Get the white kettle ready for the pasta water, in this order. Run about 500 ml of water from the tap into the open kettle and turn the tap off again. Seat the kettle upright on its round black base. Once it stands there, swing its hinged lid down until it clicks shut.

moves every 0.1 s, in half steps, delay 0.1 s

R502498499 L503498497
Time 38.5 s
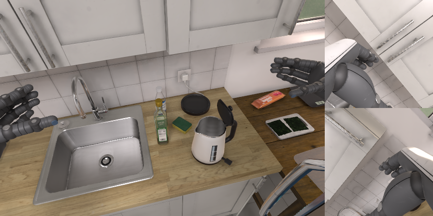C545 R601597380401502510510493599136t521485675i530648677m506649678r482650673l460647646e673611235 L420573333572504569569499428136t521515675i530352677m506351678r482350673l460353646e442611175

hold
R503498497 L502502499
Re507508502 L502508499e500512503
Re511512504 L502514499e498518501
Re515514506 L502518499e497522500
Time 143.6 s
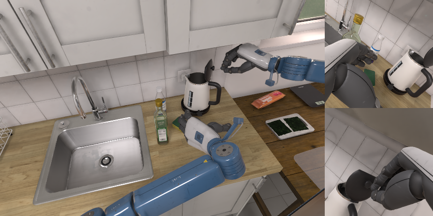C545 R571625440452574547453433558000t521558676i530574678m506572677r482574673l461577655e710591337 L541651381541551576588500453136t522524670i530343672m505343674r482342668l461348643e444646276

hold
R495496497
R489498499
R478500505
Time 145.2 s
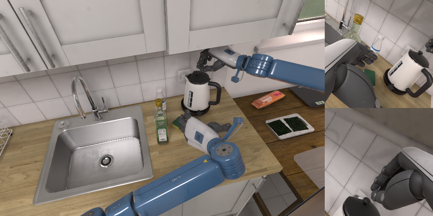C545 R545630454452574547453433558000t521558676i530574678m506572677r482574673l461577655e686610354 L541651381541551576588500453136t522524670i530343672m505343674r482342668l461348643e444646276

R479520509
R487518503
R493518501
R494516499
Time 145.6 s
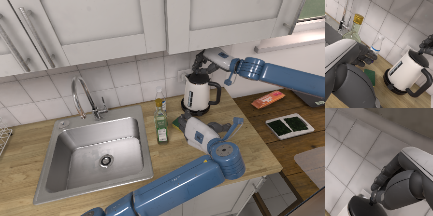C545 R540635456452574547453433558000t521558676i530574678m506572677r482574673l461577655e680615355 L541651381541551576588500453136t522524670i530343672m505343674r482342668l461348643e444646276

R496518498t501510497i499492498m500498499
R499522498t503522491i499484494m501494497
R499524498t505531485i498478490m501490495 Ll499497498
R500524500t503521490i498481492m500492496
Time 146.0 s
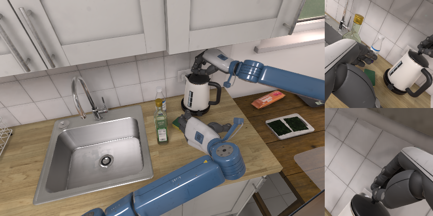C545 R540637456452574547453433557000t521565674i531576679m506573678r482574673l461577655e679618355 L541651381541551576588500453136t522524670i530343672m505343674r482342668l461348643e444646276

R498524501t502513494i499486495m500495498
R500522500t501504497i500489496m500497498
R500522500t500498499i500492497m500499499
R498522501t501502499i499488496m500497499r500496500l500496500
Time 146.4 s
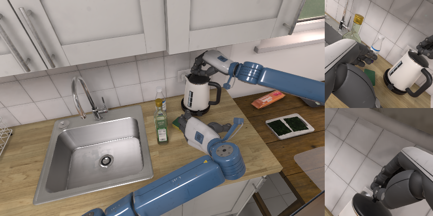C545 R540638456452573548454432557000t521568672i531578679m505573677r482574673l461577655e679619354 L541650381541551576588500453136t522524670i530343672m505343674r482342668l460347642e444646276

Rt500497501i499490497m500497499
Rt500493503i498493498m501498500
Ri498492498
hold
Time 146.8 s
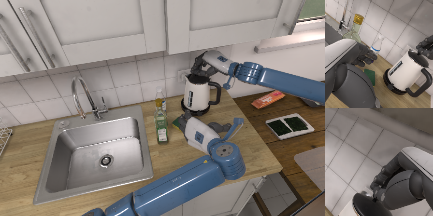C545 R540638456452573548454432557000t521568671i531578680m505573678r482570673l461573655e679620354 L541651381541551576588500453136t522524670i530343672m505343674r482342668l460347642e444646276

R500516500t500494503
R502510499i498491497
R502496496t500495503
R502480493m500499499r500504500l500503500e508478509
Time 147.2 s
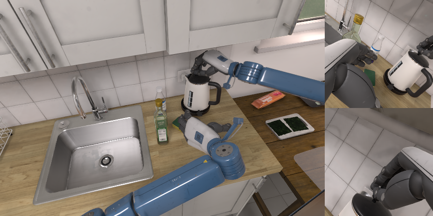C545 R540638456452574547453433557000t522567672i531578680m506573678r482570673l461573655e679619354 L541651381541551576588500453136t522524670i530343672m505343674r482342668l460347642e444646276

R512460486t501498502m500499499l500504500
R522438477t501500501i499492497m500499499
R544446462t501501500i499491496
R564464449t501502500m500498499
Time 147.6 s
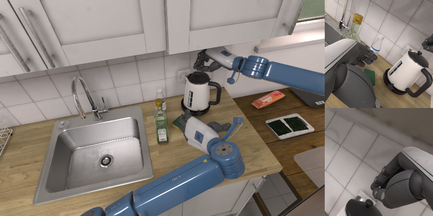C545 R543629453452574547454433558000t521565674i530577680m506572678r482574673l461577655e683613355 L541651382541551576588500453136t522524670i530343672m505343674r482342668l460347642e444646276

R577484443t501503499i499490496
R581490445i499489496m500497498e578438450 L500498497
R578494447t501500500i499490497m500498499e574416455
R574492448t500493502i499495499m500500499e568398460
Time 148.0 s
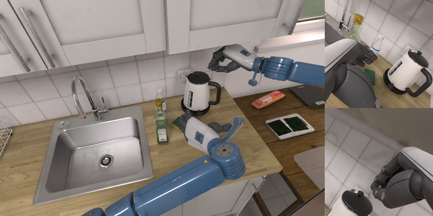C545 R560625442452573548454432557000t521566673i531577679m505572678r482574673l461577655e699602345 L541651381541551576588500453136t522524670i530343672m505343674r482342668l460347642e444646276

R569494452t500493502m500501500e559388465
R560494457e546386474
R551496461t500496501e532388482 L497498497
R539498471m500499500e515406493
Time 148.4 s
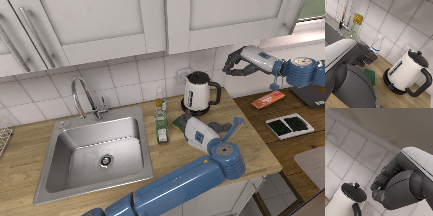C545 R574623432452573548454432557000t520560675i530575679m505573678r482574673l461577655e713579337 L541651381541551576588500453136t522524670i530343672m505343674r482342668l460347642e444646276

R525498480t501499500
R515496490i500498499
hold
R502500496
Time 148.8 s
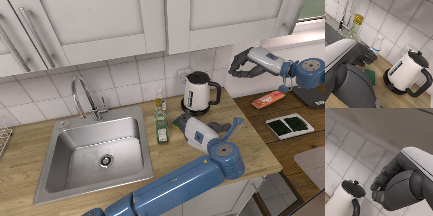C545 R578623429452574547453433557000t520558675i530574679m505572678r482574673l461577655e715563336 L541651381541551576588500453136t522524670i530343672m505343674r482342668l460347642e444646276

hold
hold
Rt501492501i500507501m500509501r499508501l499508501
Rt501478502i501522501m500524501r499519501l497520502
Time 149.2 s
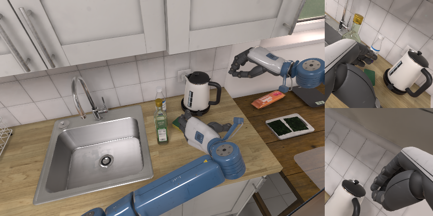C545 R578623429452574547453433557000t520558675i530574678m505573678r482575673l461577655e715563336 L541651381541551576588500453136t522524670i530343672m505343674r482342668l460347642e444646276

Rt500470501i500527500m501529500r500524500l500525501
Rt500477500i499518499m501518499r501524499
Rt500488500i499513499m500512500l502511499
Rl501509498
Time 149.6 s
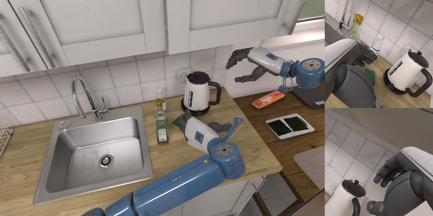C545 R578623429452574547453433557052t521528676i530601678m506601678r482604673l460603656e715563336 L541651381541551576588500453136t522524670i530343672m505343674r482342668l460347642e444646276

Rr500502500
Rm500502500
hold
hold
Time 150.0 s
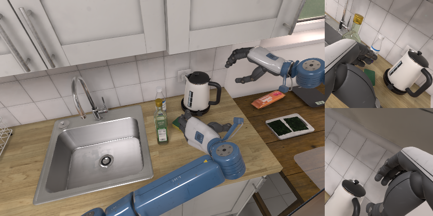C545 R578624429452574547453433557060t521526677i530607678m505607678r482607673l461611655e715563336 L541651381541551576588500453136t522524670i530343672m505343674r482342668l460347642e444646276

hold
hold
hold
hold
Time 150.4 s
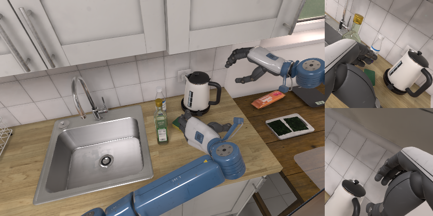C545 R578624429452574547453433557060t521526677i530607678m505607678r482607673l461611655e715563336 L541651381541551576588500453136t522524670i530343672m505343674r482342668l460347642e444646276

hold
hold
hold
hold
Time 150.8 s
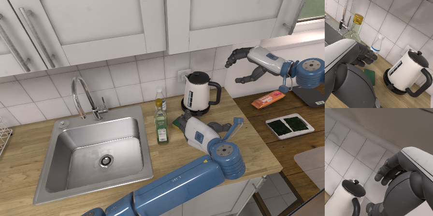C545 R578624429452574547453433557060t521526677i530607678m505607678r482607673l461611655e715563336 L541651381541551576588500453136t522524670i530343672m505343674r482342668l460347642e444646276

hold
hold
hold
hold
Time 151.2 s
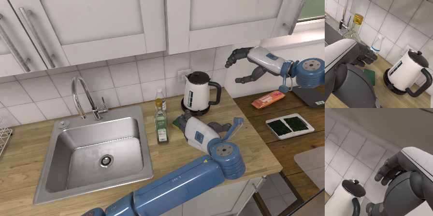C545 R578624429452574547453433557060t521526677i530607678m505607678r482607673l461611655e715563336 L541651381541551576588500453136t522524670i530343672m505343674r482342668l460347642e444646276

hold
hold
hold
hold
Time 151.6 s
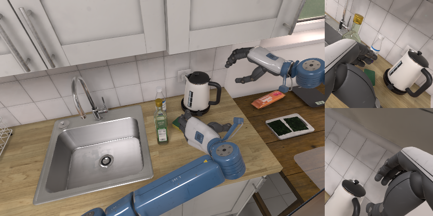C545 R578624429452574547453433557060t521526677i530607678m505607678r482607673l461611655e715563336 L541651381541551576588500453136t522524670i530343672m505343674r482342668l460347642e444646276

done
